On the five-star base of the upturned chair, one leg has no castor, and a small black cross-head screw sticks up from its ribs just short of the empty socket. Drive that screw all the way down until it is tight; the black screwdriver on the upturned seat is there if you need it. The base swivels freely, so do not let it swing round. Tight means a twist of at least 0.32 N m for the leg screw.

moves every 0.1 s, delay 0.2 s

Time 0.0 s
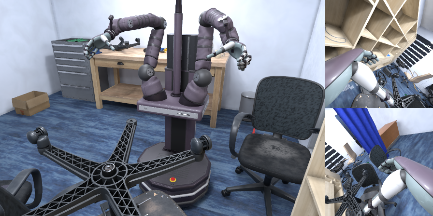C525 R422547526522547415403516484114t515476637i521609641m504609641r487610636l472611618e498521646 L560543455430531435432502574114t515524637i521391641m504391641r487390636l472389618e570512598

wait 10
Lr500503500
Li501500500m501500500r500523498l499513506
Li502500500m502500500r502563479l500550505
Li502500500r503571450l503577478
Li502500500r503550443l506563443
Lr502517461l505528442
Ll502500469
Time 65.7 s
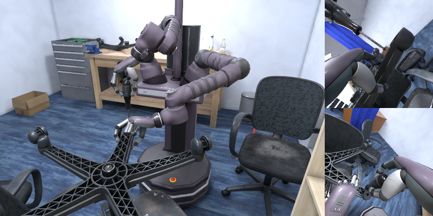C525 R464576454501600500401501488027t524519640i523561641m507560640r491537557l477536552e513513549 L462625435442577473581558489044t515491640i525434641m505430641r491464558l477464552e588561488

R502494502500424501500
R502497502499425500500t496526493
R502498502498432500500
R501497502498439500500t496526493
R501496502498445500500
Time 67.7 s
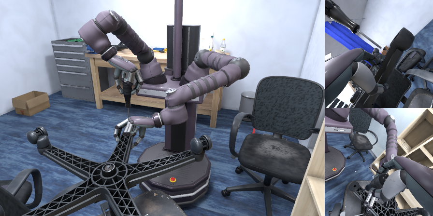C525 R465576454500600500600500505028t516519640i523562641m507563641r491537557l477536552e445517540 L462625435442577473581558489044t515491640i524434642m507430641r491464558l477464552e588561488

R500499502t499525493i499487495m499487494
hold
R499499503
R499500504 L500499501499500499500
R499500505
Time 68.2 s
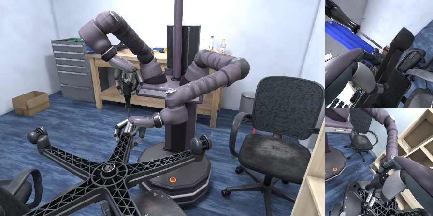C525 R465576454500600500600500505027t514519639i524561641m506563641r491537557l477536552e445518540 L462625435442577473581558490044t515491640i524434642m507430641r491464558l477464552e588561488

R500500504
R500500502t503525493
R501501502
R500502501
R500503502
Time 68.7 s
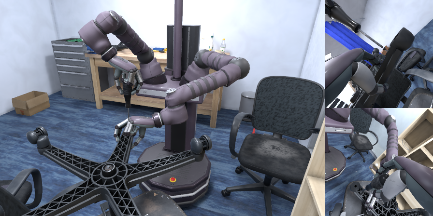C525 R465576455500600500600500505027t514519639i524561641m506563640r491537557l477536552e445517541 L462625435442577473581557489044t515491640i524433642m507430641r491464558l477464552e587561488

R500502501500509500500
R500501501500521500500
R500500500499540500500
R500500500499557500500t504526494i497488496
R499500500499567500500
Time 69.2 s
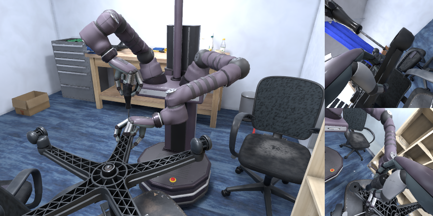C525 R465577455499600501599501486027t513519639i524560641m506563640r491537557l477536552e443512545 L462625435442577473581558489044t515491640i524433642m507430641r491464558l477464552e588561488

R499500501499570499500
R498501501499567499500t511526493
R498501501499561500500
R498501501499555500500e559474519
R498501501499552500500t513526493
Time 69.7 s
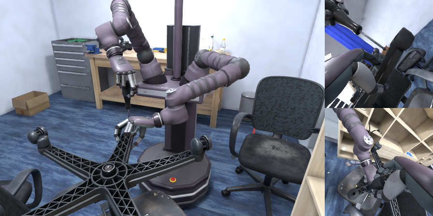C525 R465578454500600501542501409027t509519639i524559640m506563640r491537557l477536552e452494562 L462625435442577473581558489044t515491640i524434642m507430641r491464558l477464552e587561488

R498501501499551501500
R498501501499551501500t514526493
R499501501500553502500
R498501501500561502500
R499500501500570502500
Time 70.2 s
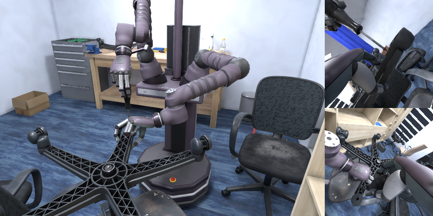C525 R465578454502600501471501404027t512519639i524560640m506563640r491537557l477536552e482490565 L462625435442577473581558489044t515491640i524434642m507430641r491464558l477464552e587561487

R499500501500576502500
R500500501500579502500
R500500501500579502500
R500500502501577502500t511527493 Lt501468493i498516495
R500500503501567501500
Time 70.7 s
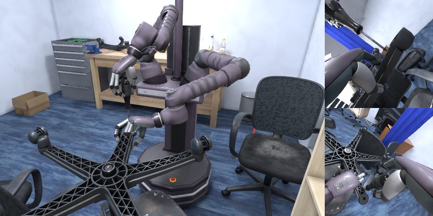C525 R464578454501600499405501468027t513519639i524560641m506563640r491537557l477536552e514510553 L462625435442577473581558489044t515491640i524434642m507430641r491464558l477464552e587561488

R500500503501550501500
R501500503501516500500t511527493i497487495
R501498503501483500500
R502494502501457500500
R501490502501443500500
